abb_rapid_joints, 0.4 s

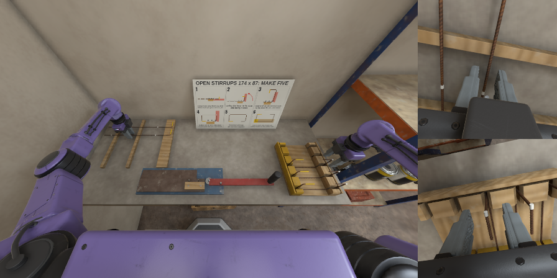R joints 113 94 56 94 -64 -94 -60, 411 -558 103, 0 0 -100, -100 0 0, 43. L joints 64 42 114 42 -78 -97 -63, 613 460 28, 0 0 -100, -100 0 0, 26. Torso joints 827. Base. Head 0 55. Camera 122 0 682, 57 0 -82, 0 -100 0
T_ROB_R: MoveAbsJ [112.7,93.6,55.8,94.4,-64.1,-94.1,-60.2], vmax, fine, tool0;
T_ROB_R: g_MoveTo 42.9;
T_ROB_L: MoveAbsJ [64.4,41.7,114.3,41.9,-78.2,-96.5,-62.9], vmax, fine, tool0;
T_ROB_L: g_MoveTo 25.6;
Set_torso [826.6];
Set_base [0.0,0.0,0.0];
Set_head [-0.1,55.0];

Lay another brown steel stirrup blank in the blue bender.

T_ROB_R: MoveAbsJ [112.8,93.6,55.9,94.5,-64.2,-94.3,-60.0], vmax, fine, tool0;
T_ROB_R: g_MoveTo 46.0;
T_ROB_L: MoveAbsJ [64.4,41.7,114.3,42.1,-78.1,-96.7,-62.7], vmax, fine, tool0;
T_ROB_L: g_MoveTo 0.0;
Set_base [-0.1,0.0,0.0];
Set_head [-0.1,54.9];
